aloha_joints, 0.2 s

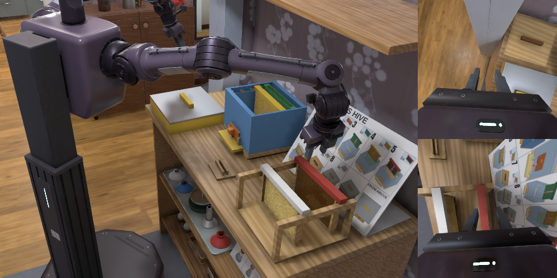R joints 10 109 -44 48 -71 57 -12, 260 -751 217, 31 20 -93, 83 -53 16, 40. L joints 114 17 -120 68 -56 16 127, 688 91 237, 38 -14 -92, -34 -94 0, 34. Torso joints 740. Base. Camera -763 -1086 900, 69 49 -53, 58 -82 1
[1.988, 0.298, -2.092, 1.191, -0.979, 0.285, 2.217, 0.31, 0.178, 1.905, -0.769, 0.832, -1.245, 0.994, -0.203, 0.36, 0.740, 0.000, 0.000, 0.000]

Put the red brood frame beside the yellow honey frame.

[1.988, 0.298, -2.092, 1.190, -0.979, 0.286, 2.217, 0.31, -0.044, 1.944, -0.709, 0.815, -1.162, 0.981, -0.132, 0.36, 0.739, 0.000, 0.000, 0.000]
